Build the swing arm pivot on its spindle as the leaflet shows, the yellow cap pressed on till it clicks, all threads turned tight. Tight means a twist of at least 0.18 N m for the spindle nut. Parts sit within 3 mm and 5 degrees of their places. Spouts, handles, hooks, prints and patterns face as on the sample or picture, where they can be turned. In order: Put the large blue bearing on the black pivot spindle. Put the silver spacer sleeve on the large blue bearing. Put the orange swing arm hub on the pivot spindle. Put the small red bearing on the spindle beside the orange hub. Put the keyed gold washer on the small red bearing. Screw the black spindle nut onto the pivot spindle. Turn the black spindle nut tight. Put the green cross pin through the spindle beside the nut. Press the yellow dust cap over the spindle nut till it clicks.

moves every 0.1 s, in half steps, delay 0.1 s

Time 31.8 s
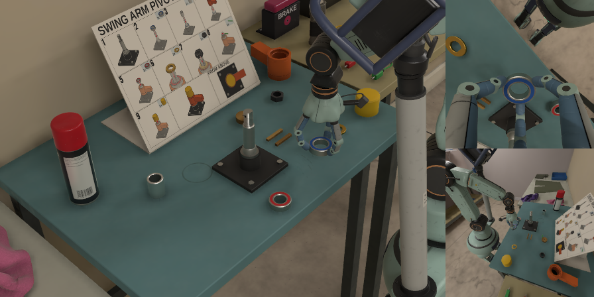C538 R544751571500600501453500412051t500467647i527516646m469519647e616649537

R430404503
R430404503
R428406503
R420418504
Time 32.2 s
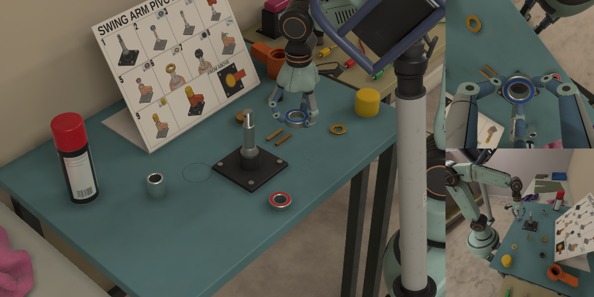C538 R529730571500600500453500412051t500467647i527516646m469519647e611649540

R412434505
R412462505
R422486504
R440500503
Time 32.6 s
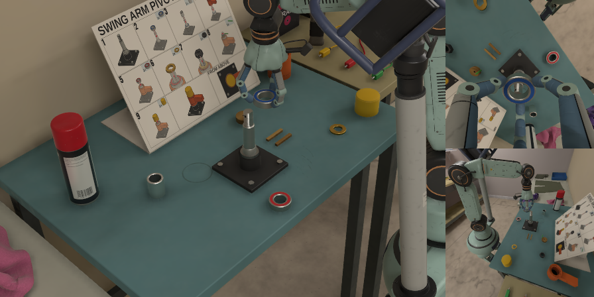C538 R511718572501600500453500412051t500467647i527516646m469519647e597650546

R458506503
R480504502
hold
hold
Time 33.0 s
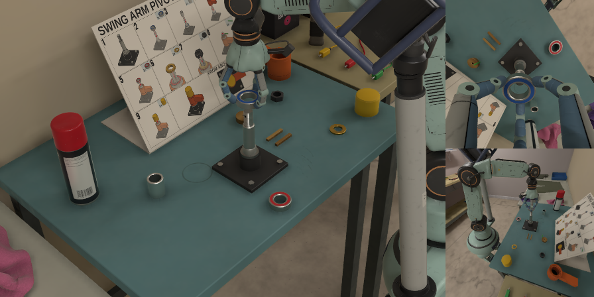C538 R503719573500600500453500412051t500467647i527516646m469519647e588653548

R500500500
hold
R500504500
R500510498
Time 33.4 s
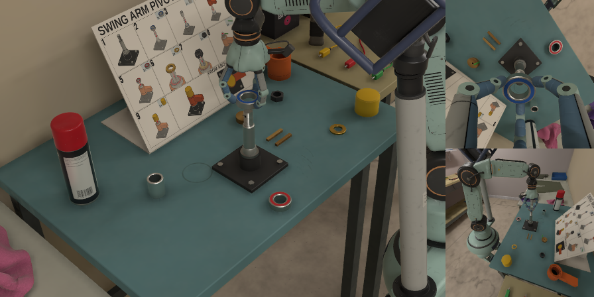C538 R503719573500600500453500412051t500467647i527516646m469519647e588652548

R500516498
R498520498
R498524498498500500500
R500528500
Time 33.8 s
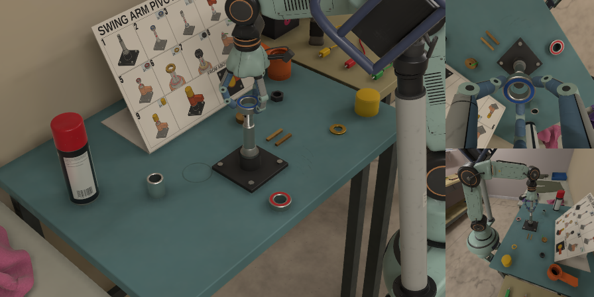C538 R503723572500600500453500412051t500467647i527516646m469519647e588653548

R500532500
R500536500m525482488
R500538500
R500538500
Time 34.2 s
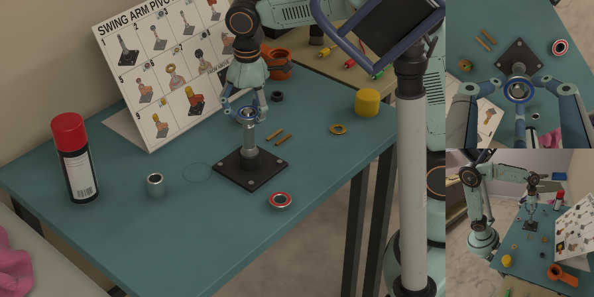C538 R503730572500600499453499412051t500467647i527516646m469519647e587653549

R500538500
R500538500
R502538500
R500534500
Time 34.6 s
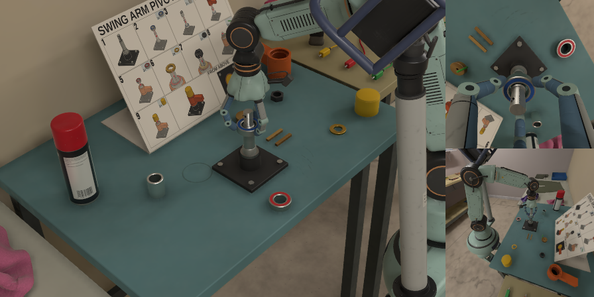C538 R503740572500600499453499412051t500467647i527516646m469519647e585653549

R500532500
R500528500
R500524500
R500520500
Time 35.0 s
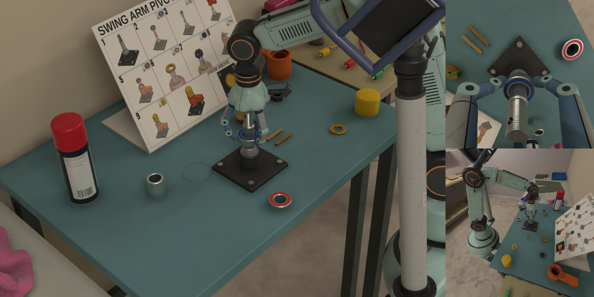C538 R503746572500600499453499412051t500467647i527516646m469519647e583654550

R500516498
R500512500i478485489
R500506500
R500502500
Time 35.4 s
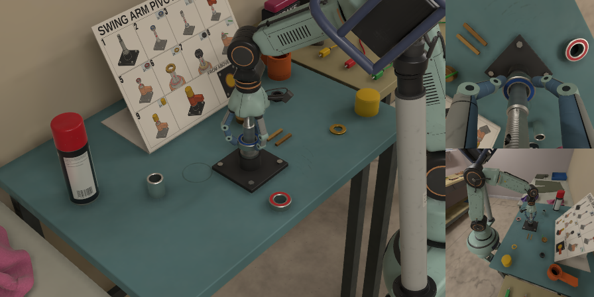C538 R503749572500600499453499412051t500466647i527516646m469519647e582654550

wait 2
Rt500516495i483489493m520486492
R500496500t500505498i494496498m507495498
Rt500499500i501500500m499500500
R498494500t500497500i503502500m497502500
